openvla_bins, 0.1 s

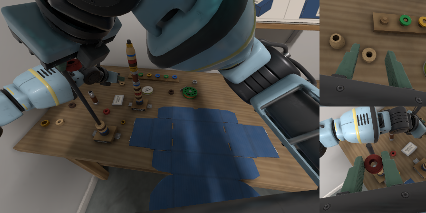R -173 -90 236, -63 11 77, 55 -63 54, 29. L -222 -153 658, 24 -12 96, 95 24 -20, 43. Base. Head -6 49. Camera 1258, 0 -66 -75

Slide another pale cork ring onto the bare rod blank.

120 126 131 128 128 128 59 129 129 134 128 128 128 100 128 128 128 128 128
